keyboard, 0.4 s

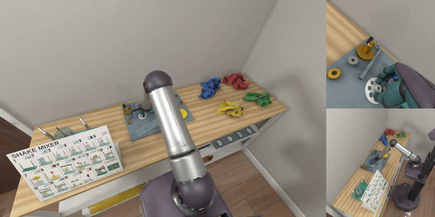R -158 803 639, 0 100 0, -41 0 91, 18, tips 15 31 124, 24 65 125, 6 63 125, -10 40 66, -21 39 60. Base. Camera 832, 0 75 66, 100 0 0

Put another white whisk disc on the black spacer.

> x7 thumb -1 1 0 index 0 -6 1 middle 0 -2 -1
